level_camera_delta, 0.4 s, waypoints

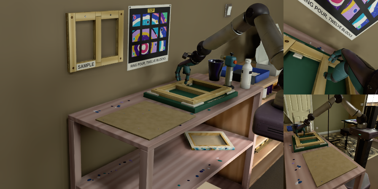R 241 508 1854, -4 100 6, -58 -7 81, 43, tips 18 18 125, 23 76 125, 6 76 125, -10 40 66, -21 39 60. Base. Camera 584, 1 31 95, 100 -3 0

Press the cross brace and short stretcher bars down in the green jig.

R582501423500497500499t497500499i500500500m500500500r500499500l501500500 B500500500
